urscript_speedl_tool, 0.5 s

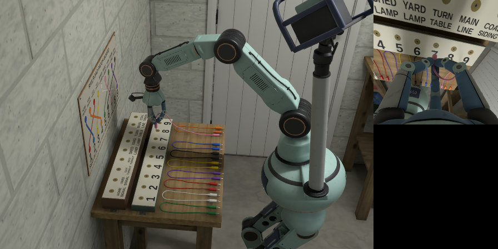R -115 1107 1612, 6 100 -3, 41 0 91, 2, tips 0 -13 147, 6 2 145, -7 3 147. Base. Camera 1239, 1 57 82, 100 -2 0

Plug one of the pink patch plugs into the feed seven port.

speedl(in_tool([0.011, -0.007, 0.072, 0.02, 0.03, 0.15]), a=5)
rq_move(255)
set_thumb([0.000, 0.000, 0.000])
set_index([0.000, 0.000, 0.000])
set_middle([0.000, 0.000, 0.000])
set_base([0.000, 0.000, 0.000])
